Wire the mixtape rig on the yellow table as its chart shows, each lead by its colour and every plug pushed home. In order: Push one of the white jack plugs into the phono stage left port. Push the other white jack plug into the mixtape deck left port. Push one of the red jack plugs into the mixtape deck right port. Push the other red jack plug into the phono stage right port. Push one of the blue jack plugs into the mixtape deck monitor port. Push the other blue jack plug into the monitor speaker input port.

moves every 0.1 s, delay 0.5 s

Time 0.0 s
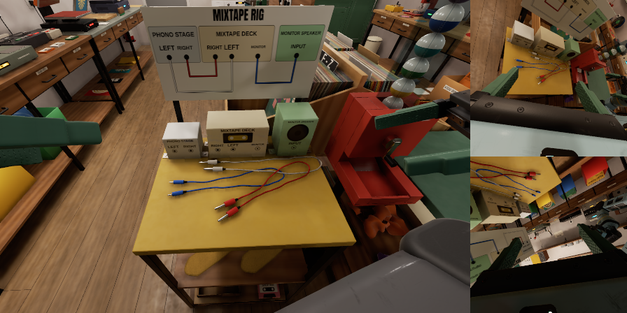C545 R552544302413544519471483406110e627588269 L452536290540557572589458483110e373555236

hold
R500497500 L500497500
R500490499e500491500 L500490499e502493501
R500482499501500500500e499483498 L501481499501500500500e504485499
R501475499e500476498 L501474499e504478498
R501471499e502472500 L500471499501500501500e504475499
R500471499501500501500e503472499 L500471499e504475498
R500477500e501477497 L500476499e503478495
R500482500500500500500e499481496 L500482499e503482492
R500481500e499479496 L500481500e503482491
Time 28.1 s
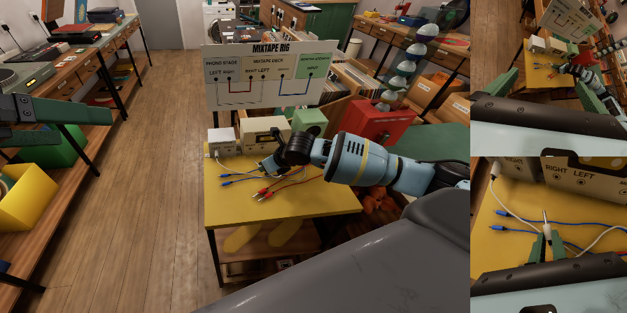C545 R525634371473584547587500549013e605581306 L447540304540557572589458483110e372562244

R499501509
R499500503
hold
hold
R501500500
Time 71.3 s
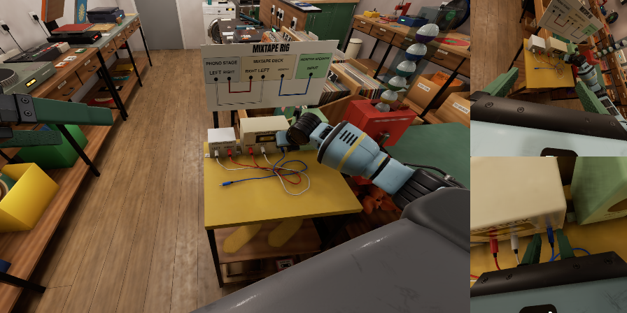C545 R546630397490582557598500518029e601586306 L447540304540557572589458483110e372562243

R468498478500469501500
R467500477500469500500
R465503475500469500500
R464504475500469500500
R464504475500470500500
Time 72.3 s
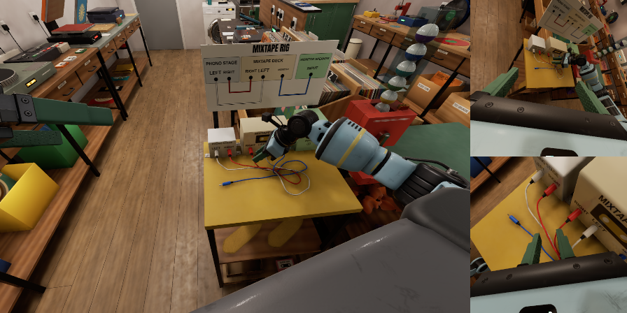C545 R514627374445582516527500596029e598584309 L447540304540557572589458483110e372562243

R486507490500486500500
R492505494500490500500
hold
hold
R500500500
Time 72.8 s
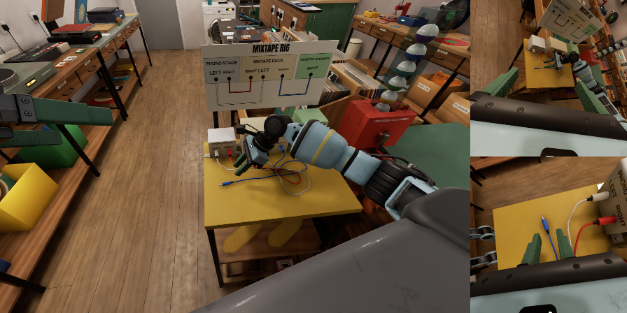C545 R499631363443582490483500599029e586586314 L447541304540557572589458483110e373562243

hold
hold
hold
R500500501
hold
hold
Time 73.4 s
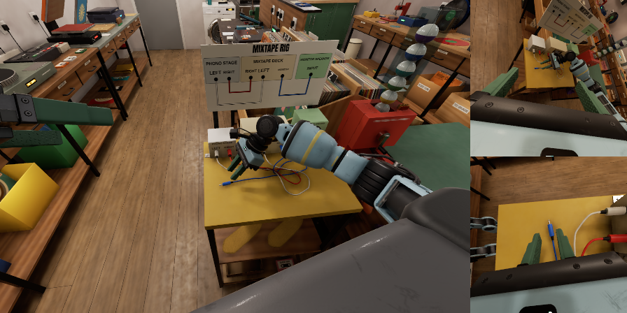C545 R496633361445582483472500596029e580587315 L447540304540557572589458483110e372562243

hold
R498503500
R495506500
R492511499
R491515498
R492517498
R494516499501499499500
R496514499
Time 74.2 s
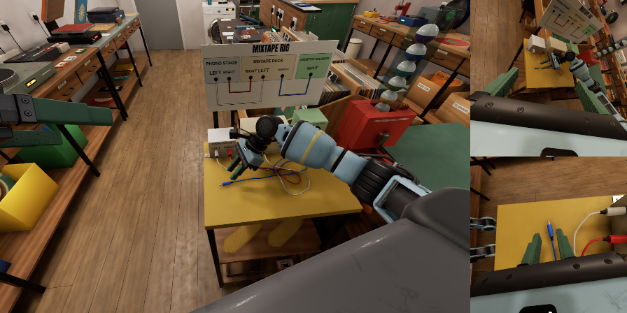C545 R495634361445582483472500596029e579587315 L447540304540557572589458483110e372562243

R498512499500500500500
R500509500
R500505500500500500470
R500502500
R500501500
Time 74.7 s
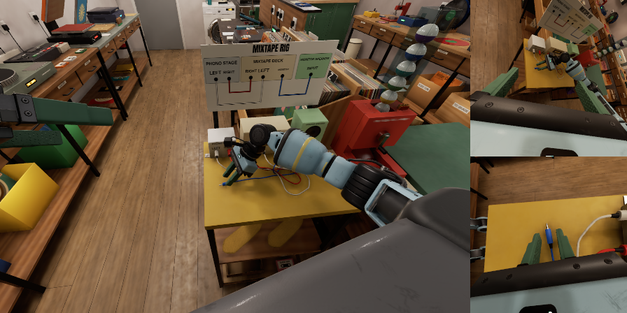C545 R491642360445582483471500596029e575590315 L447540304540557572589458483110e372562243

hold
R500499500
R501492500
R504483501500502500500
R513476505500510500500
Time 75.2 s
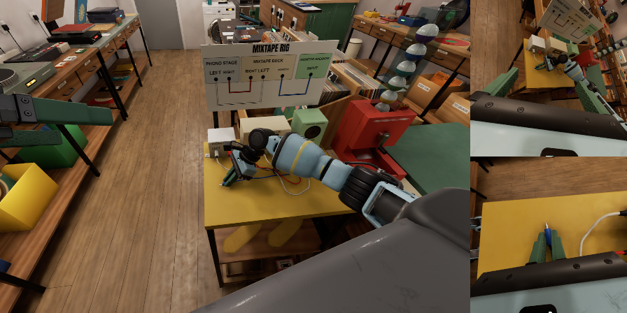C545 R491644360445582483471500596010e574591314 L447540304540557572589458483110e372562243

R523475508500519500500
R534477511500525501500
R542482513500527501500e546489487
R547486515500527500500e545487485
R549489515499527500500
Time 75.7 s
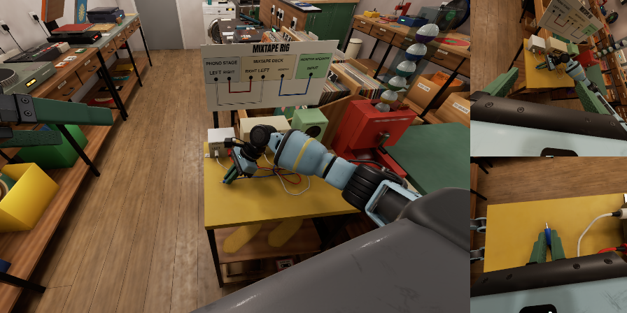C545 R493638361445582487477500597010e579589314 L447540304540557572589458483110e373562243

R551494516499526500500
R552495517500525500500
R553498517500525500500
R553500518500526500500
R553502518500526500500
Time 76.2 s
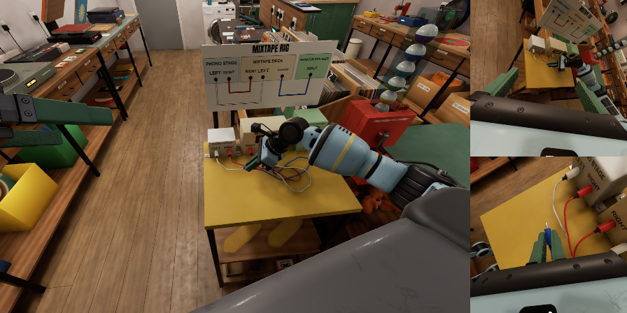C545 R516629368445582515526500597010e602584307 L447541304540557572589458483110e372562243

R553503518500526500500
R552506519500526500500
R551508520500527499500
R547511520500528499500
R542511521501528500500
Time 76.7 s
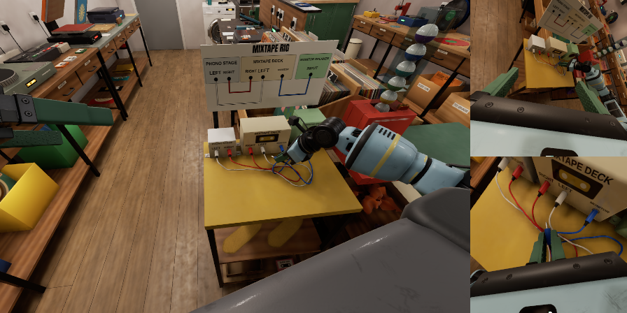C545 R544628378457582539567500574010e617578298 L447541304540557572589458483110e372562243

R532513519500525500500
R522512518500520500500e490509507
R511508516500512499500
R504505513500506499500
R500502508
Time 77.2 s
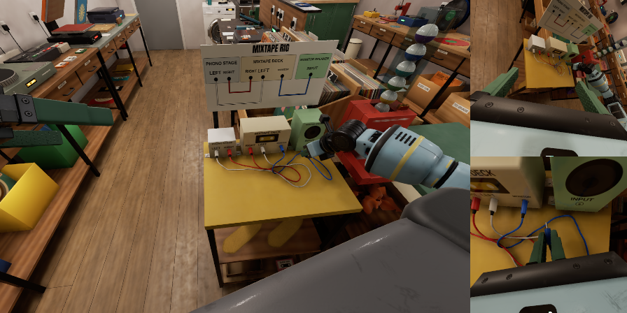C545 R568632387479582553593500537010e622576294 L447541304540557572589458483110e372562243

hold
hold
hold
hold
hold
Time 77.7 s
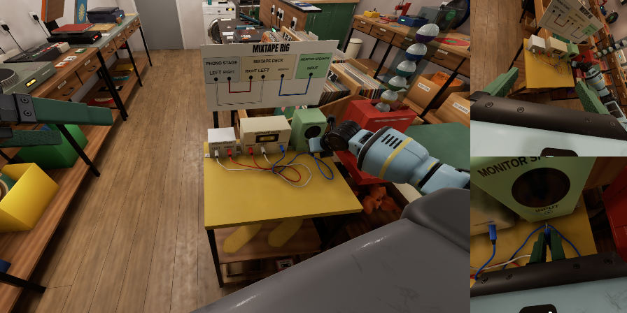C545 R577636396494582557599500512010e616580297 L447540304540557572589458483110e373562243

R502500502
R503499503
R503498504500500501500
R503498505
R502499505
R501500506
R500500506
R499500506
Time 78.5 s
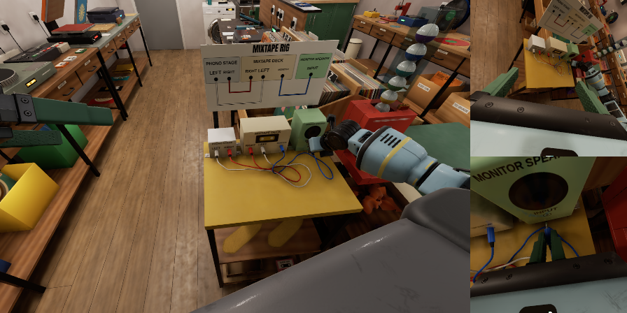C545 R577636397493582557599500512010e616580297 L447540304540557572589458483110e372562243

R499499505
R499500505
R499500507
R499500508
R499500508
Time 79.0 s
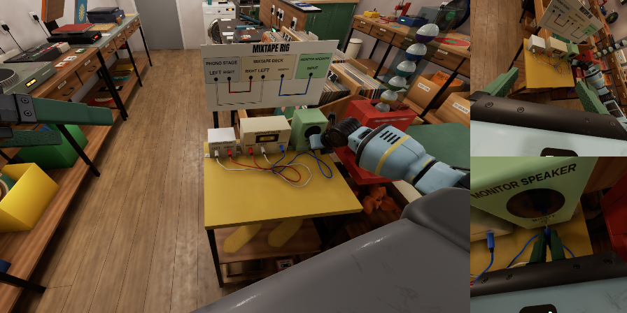C545 R578636399493582557599500512010e615580299 L447540304540557572589458483110e372562243

R499500509
R499500511
R499500512
R499500511
R500500501501500500500
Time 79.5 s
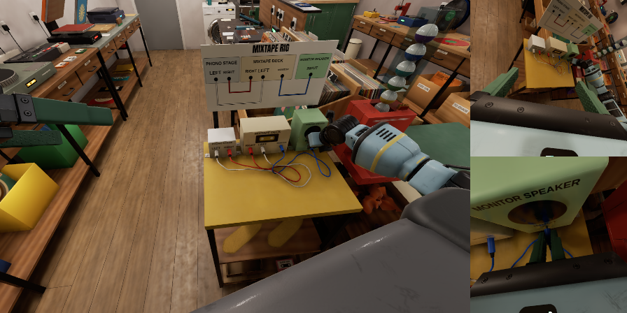C545 R578636402493582556599500512010e612581301 L447540304540557572589458483110e372562244

R500500501502500500500
hold
hold
hold
hold
